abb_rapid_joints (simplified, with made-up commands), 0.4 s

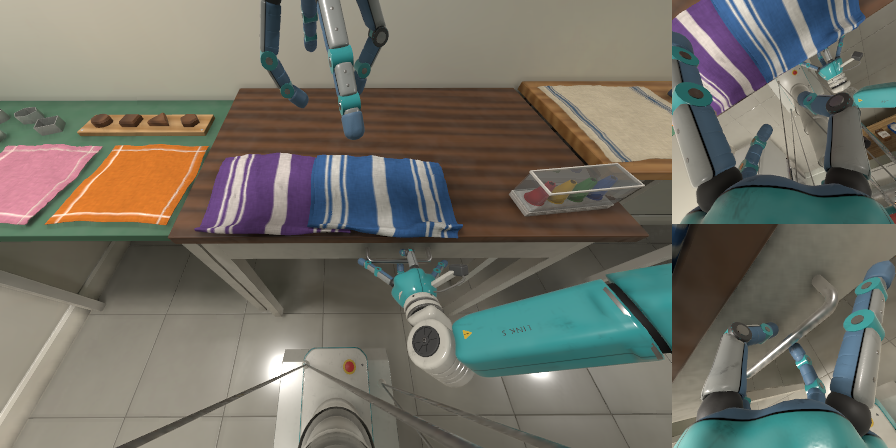R joints 31 15 -112 64 -33 -75 -43, 362 -152 748, 88 -2 -47, -47 3 -88, 22, tips 0 -18 123, 92 0 112, 0 18 123, -92 0 112. L joints 79 25 -73 98 -98 84 9, 394 4 1100, -1 -9 -100, 22 -97 9, 44, tips 0 29 123, 96 0 108, 0 -29 123, -96 0 108. Torso joints 631. Base. Head -1 56. Camera 147 -1 1213, 56 -1 -83, -1 -100 0
T_ROB_R: MoveAbsJ [30.7,14.8,-111.6,64.4,-32.7,-74.7,-42.5], v10, fine, tool0;
T_ROB_R: g_MoveTo 22.0;
T_ROB_R: Set_thumb [0.0,-17.6,122.9];
T_ROB_R: Set_index [92.1,0.0,112.2];
T_ROB_R: Set_middle [0.0,17.9,123.1];
T_ROB_R: Set_ring [-92.3,0.0,111.9];
T_ROB_L: MoveAbsJ [78.6,25.4,-72.6,97.7,-97.7,84.3,9.4], v10, fine, tool0;
T_ROB_L: g_MoveTo 44.1;
T_ROB_L: Set_thumb [0.0,28.7,123.2];
T_ROB_L: Set_index [96.2,0.0,108.3];
T_ROB_L: Set_middle [0.0,-28.8,123.0];
T_ROB_L: Set_ring [-96.2,0.0,108.2];
Set_torso [631.1];
Set_base [0.0,0.0,0.0];
Set_head [-0.7,55.8];

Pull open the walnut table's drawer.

T_ROB_R: MoveAbsJ [30.7,14.5,-111.5,63.5,-32.7,-74.1,-42.4], v10, fine, tool0;
T_ROB_R: g_MoveTo 9.4;
T_ROB_R: Set_thumb [0.0,-11.5,122.9];
T_ROB_R: Set_index [96.0,0.0,108.2];
T_ROB_R: Set_middle [0.0,10.4,123.1];
T_ROB_R: Set_ring [-96.2,0.0,108.0];
T_ROB_L: g_MoveTo 44.5;
T_ROB_L: Set_thumb [0.0,28.8,123.2];
T_ROB_L: Set_index [95.9,0.0,108.7];
T_ROB_L: Set_middle [0.0,-29.2,122.9];
Set_base [0.2,0.0,0.0];
